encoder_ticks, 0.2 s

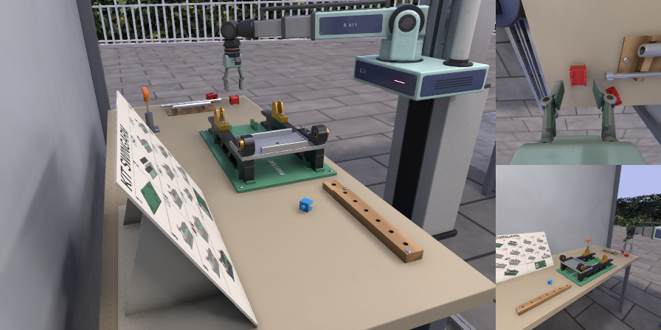R joints 35 87 91 91 0 -88 -124, 574 -368 875, 0 1 -100, 100 -2 0, 51. Torso joints 642. Base. Camera 1015 1127 1237, -28 -86 -43, -95 33 -3
2448,3043,91,91,2051,1050,640,51,642,0,0,2048

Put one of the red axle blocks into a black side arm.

2448,3037,91,91,2049,1058,641,51,642,0,0,2048
